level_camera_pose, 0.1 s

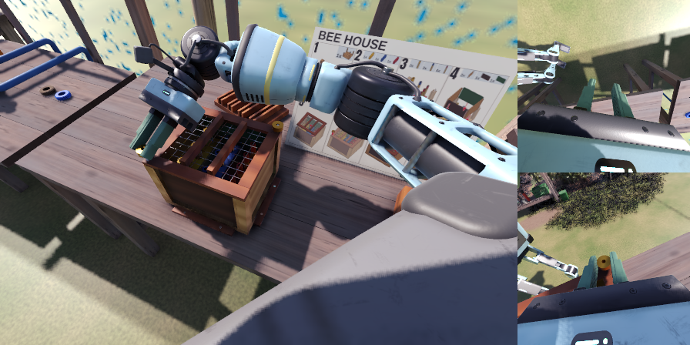R -212 301 296, -53 49 -69, -79 -1 61, 23. L -503 164 43, 1 100 1, -67 0 75, 30. Base. Head -29 52. Camera 479, 0 78 62, 100 0 0
R447575324447549431421499561023 L374541261501600501433500575030 B500500500 E500500

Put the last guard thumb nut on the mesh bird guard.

R447576324447549431421499561019
